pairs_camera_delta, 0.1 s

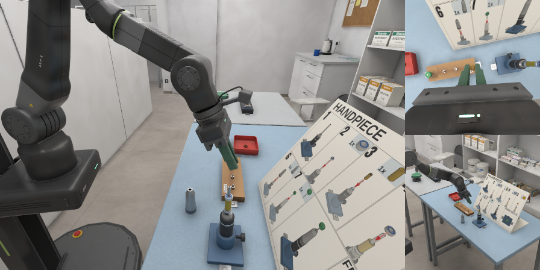R 73 65 502, 42 84 33, -21 45 -87, 13. Camera 1254, 0 -89 -45

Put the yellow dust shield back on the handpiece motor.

position x=-8 y=-19 z=-50 rotation rx=+0.0 ry=+4.0 rz=+2.1 grip=-13
